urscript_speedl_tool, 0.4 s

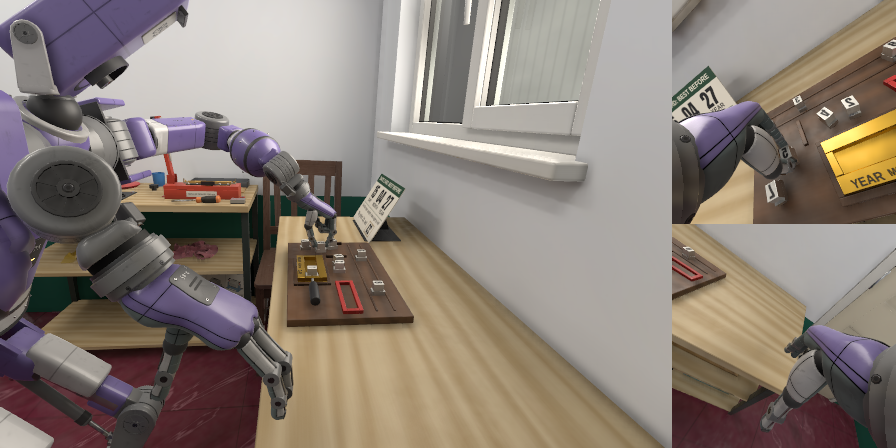R -105 264 298, 0 100 0, 100 0 6, 96, tips 15 -12 123, 21 106 124, 4 106 125, -13 107 122. L -27 322 912, 0 100 0, -97 0 -25, 8, tips 15 -30 124, 15 -62 125, 7 -44 70, -10 -41 62. Camera 372, 1 28 96, 100 -4 0

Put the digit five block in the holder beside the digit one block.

speedl(in_tool([0.000, 0.000, 0.000, 0.00, 0.00, 0.00]), a=5) # right
rq_move(0) # right
set_thumb([0.000, 0.000, 0.000]) # right
set_index([0.000, 0.000, 0.000]) # right
set_middle([0.000, 0.000, 0.000]) # right
set_ring([0.000, 0.000, 0.000]) # right
speedl(in_tool([0.026, 0.009, -0.073, 0.00, 0.00, 0.00]), a=5) # left
rq_move(255) # left
set_thumb([0.000, 0.000, 0.000]) # left
set_index([0.000, 0.000, 0.000]) # left
set_middle([0.000, 0.000, -0.007]) # left
set_ring([0.000, -0.001, -0.008]) # left
